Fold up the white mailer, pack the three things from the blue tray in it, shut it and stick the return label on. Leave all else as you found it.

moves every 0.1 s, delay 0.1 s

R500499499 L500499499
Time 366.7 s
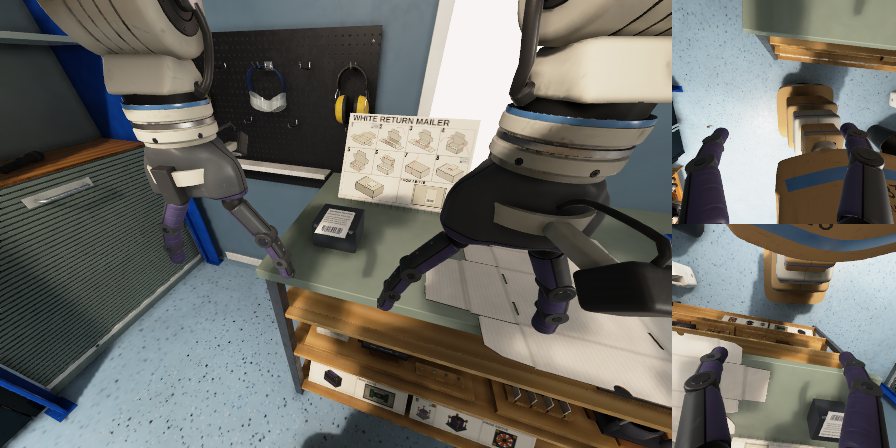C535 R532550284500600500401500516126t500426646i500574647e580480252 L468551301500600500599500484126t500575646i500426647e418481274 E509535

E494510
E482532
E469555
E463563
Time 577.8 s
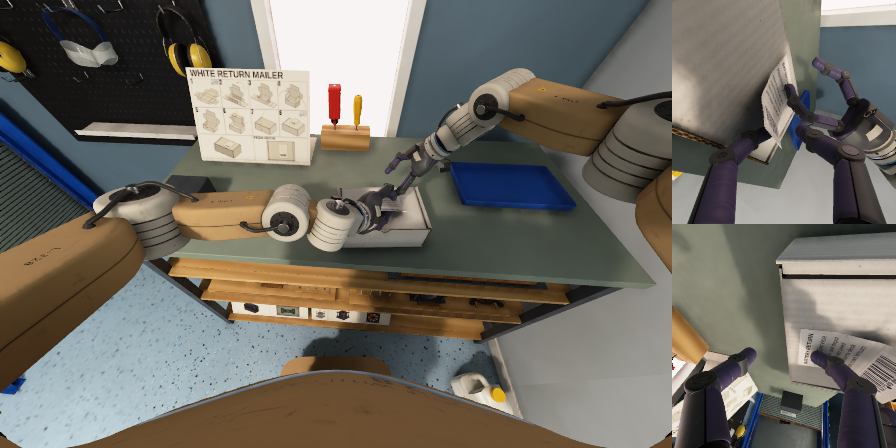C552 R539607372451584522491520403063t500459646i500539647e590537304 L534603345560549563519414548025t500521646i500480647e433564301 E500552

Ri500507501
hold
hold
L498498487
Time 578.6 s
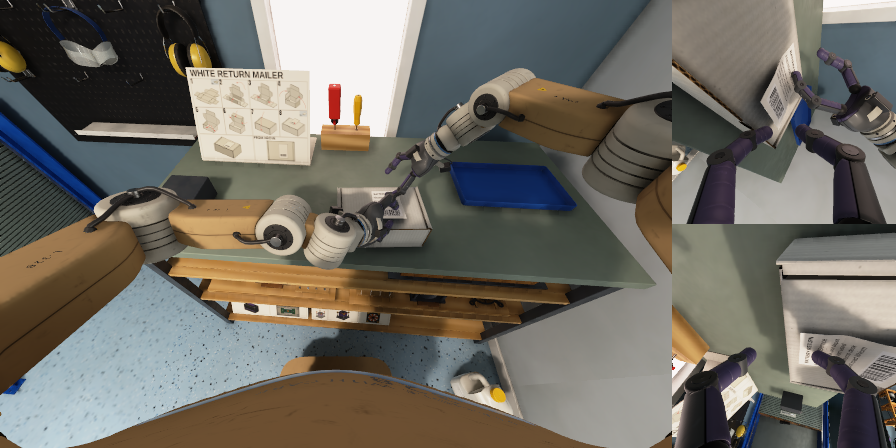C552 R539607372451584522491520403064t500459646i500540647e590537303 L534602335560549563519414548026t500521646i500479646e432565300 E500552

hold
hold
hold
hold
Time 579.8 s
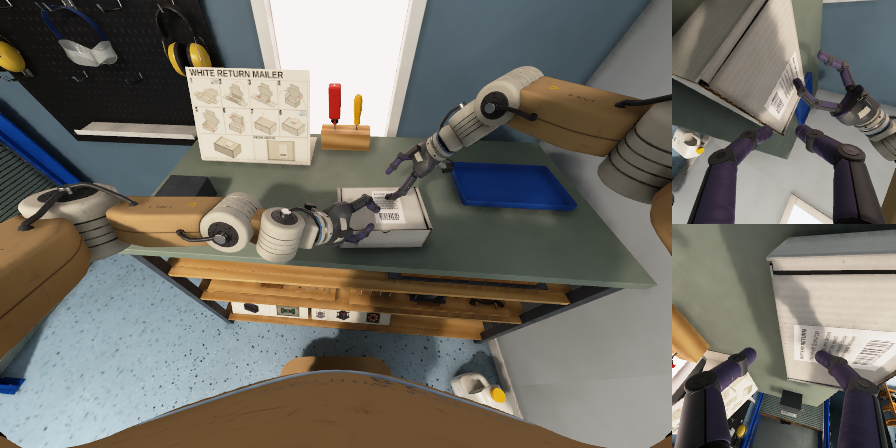C552 R539605368451584523490521403069t500459646i500545648e594536302 L520599332574545550523413544026t500521646i500479647e413562299 E500552

R500506483i500495499 L469493500500513497500
R500510494 L474495500500511497500
R500507498 L485497500
R500503498 L494498500500502499500
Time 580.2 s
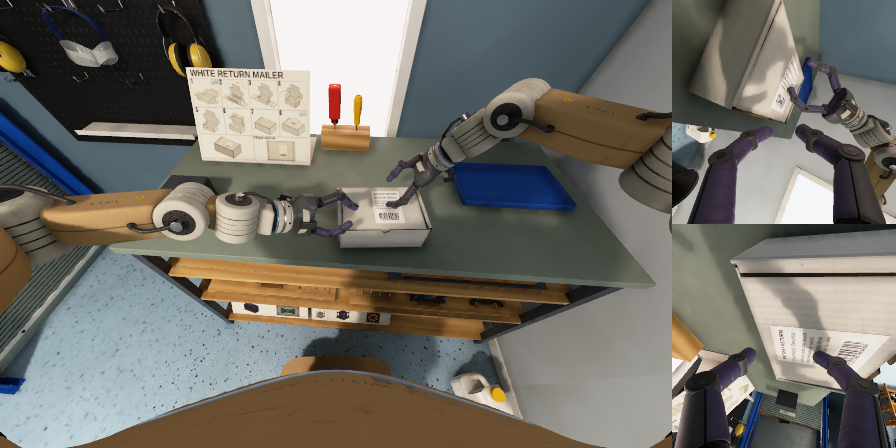C552 R539608363451584523489521403066t500460646i500541646e601538300 L508597333583542537527412540026t500521646i500479647e396559293 E500552

R501496494i500499501
R501489488i500499501
R500491480
R500498474
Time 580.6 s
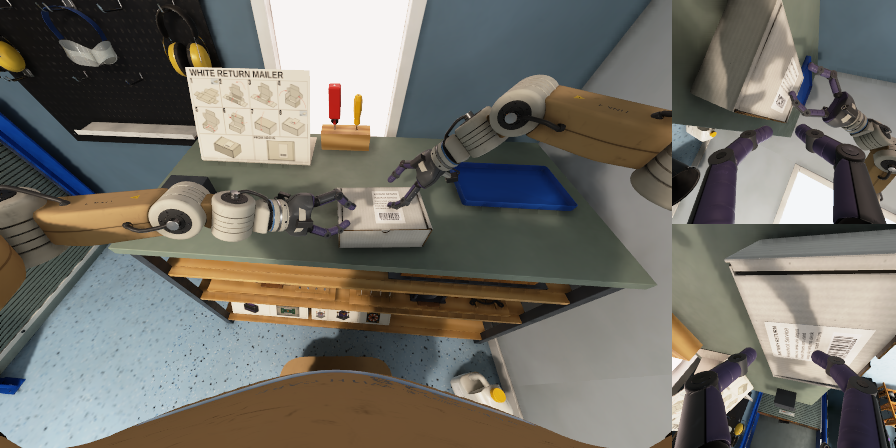C552 R539605360451584523489521403064t500460646i500540647e603537298 L507597332583541536527412540026t500521646i500479647e395558292 E500552

R500506481
R500511493
R500508499
R500502499i500501500
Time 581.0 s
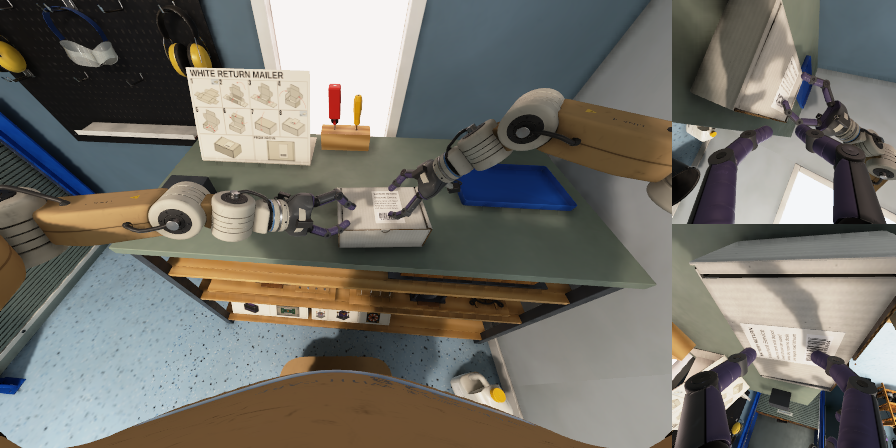C552 R539608354451584523489521403063t500460646i500539646e608539296 L507597333583541536527412539026t500521646i500479647e395558293 E500552

R500492499
R500481499
R500475499e499483500
R500476498e498484501 Le501496502
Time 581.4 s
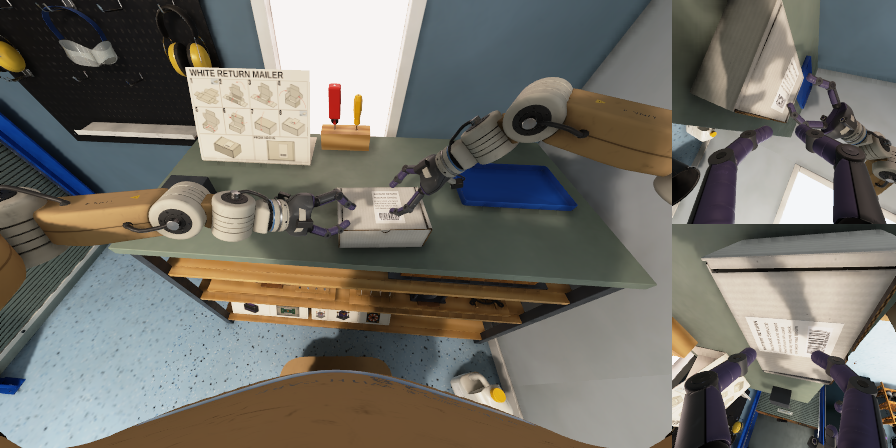C552 R539603354451584523489521403064t500459646i500540646e608537295 L507597332583541536527412540026t500521646i500479647e395558292 E500552

R500485498
R499494499
hold
hold
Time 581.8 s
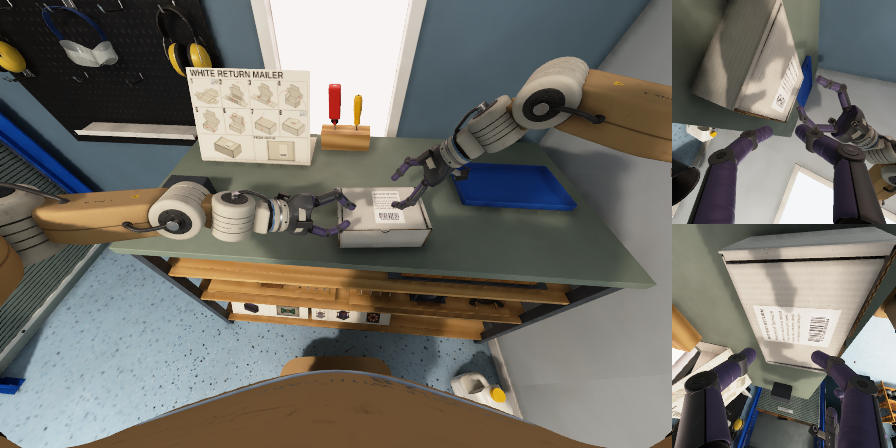C552 R539598354451584523489521403064t500459646i500540646e608533295 L507597332583541536527412539026t500521646i500479647e395557293 E500552

hold
hold
hold
R499498499
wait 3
R510496497t500488500i500512500 L494497501t500511500i500489500
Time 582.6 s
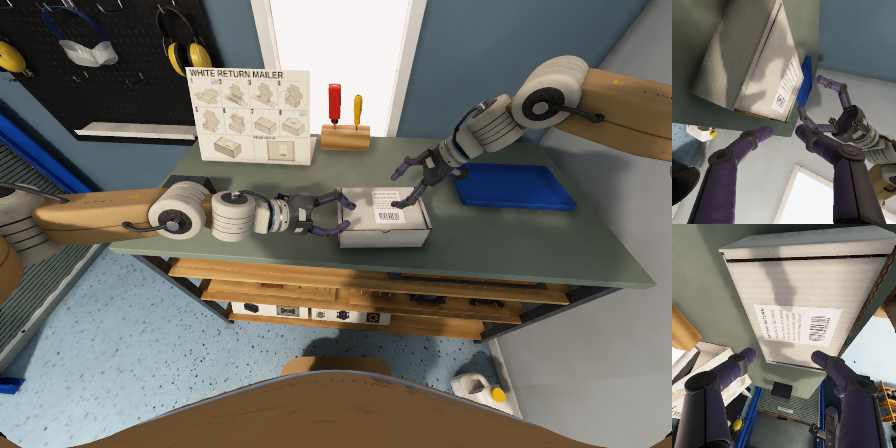C552 R539598354451584523490521403064t500459646i500540646e608533295 L507597332583541536527412540026t500521646i500479647e395557293 E500552

R522494495t500487500i500513500 L487495504t500523500i500477500
R531492494 L482493507t500530500i500470500
R535491493 L479492509
R536491493 L477492509
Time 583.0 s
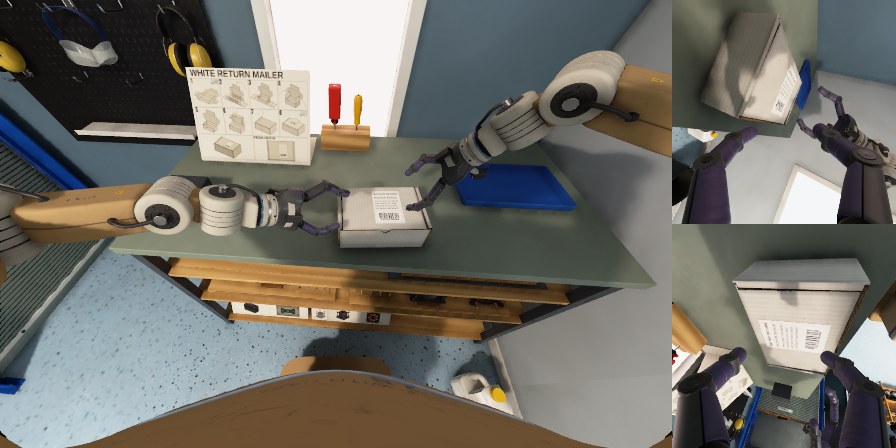C552 R549596353451584524489521403088t500447646i500552647e614532292 L501595335583541536526412539074t500547647i500456648e391556291 E500552

R536491493 L476492509
R537490494 L475492510
R537491493 L475492510
R536491493 L477492510
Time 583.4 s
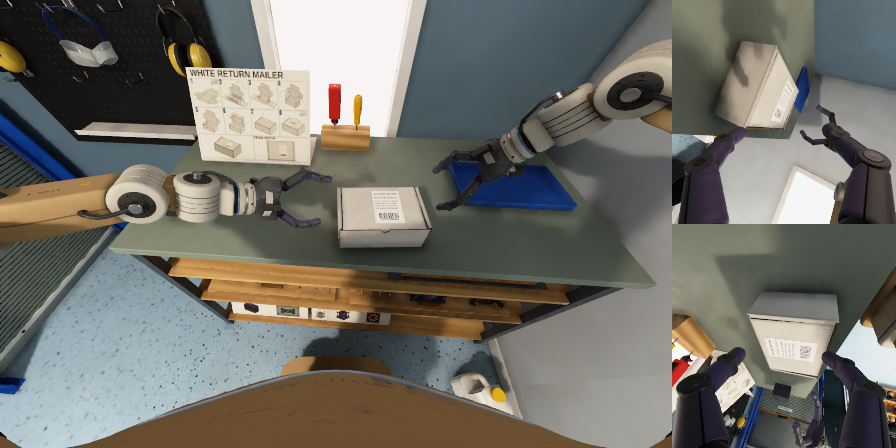C552 R565592350451584524489521403090t500447646i500553646e622531284 L490592340583541536527412540089t500553646i500448647e385552287 E500552

R535491494 L479492509
R530492495 L482493507
R523493495 L486495505
R512496496500500499500 L492497502
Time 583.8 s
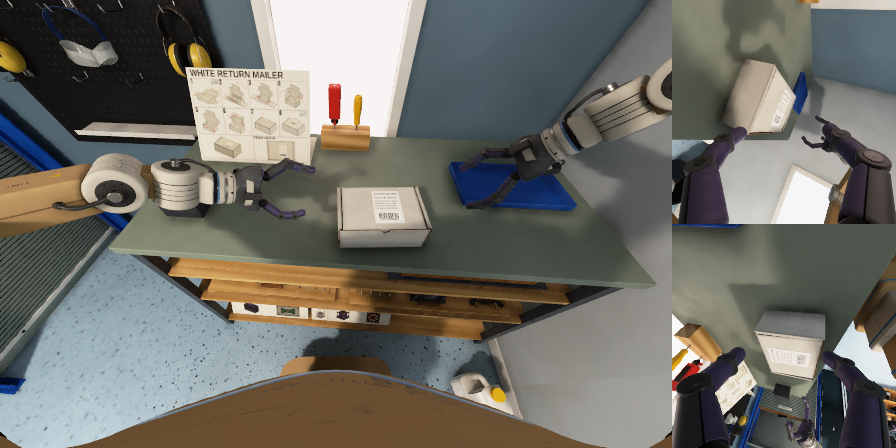C552 R580589348451584524489521403090t500447646i500553646e627529278 L482590344583541536527412539089t500553646i500448647e380549284 E500552

hold
hold
R499499499
hold
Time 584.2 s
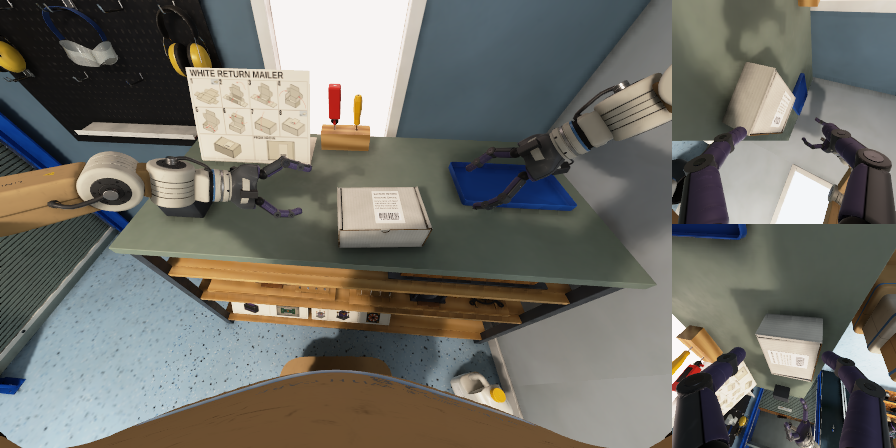C552 R582589348451584524490521403090t500447646i500553646e628529277 L481589344583541536527412539089t500553646i500448647e379549283 E500552

hold
hold
hold
hold
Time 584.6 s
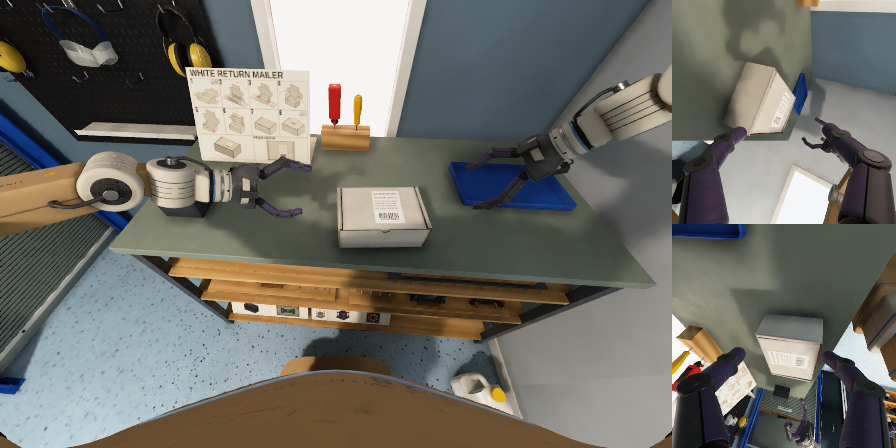C552 R582589348451584524490521403090t500447646i500553646e628529277 L481589344583541536527412539089t500553646i500448647e379549283 E500552

hold
hold
hold
hold
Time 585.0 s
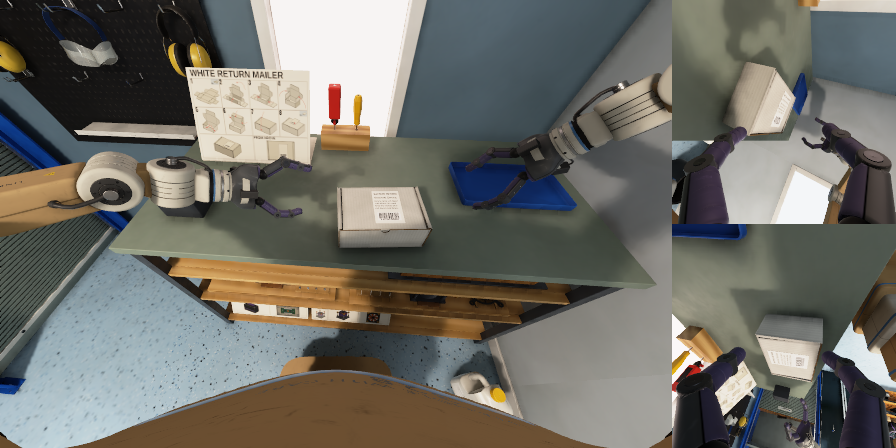C552 R582589348451584524490521403090t500447646i500553646e628529277 L481589344583541536527412539089t500553646i500448647e379549283 E500552

done
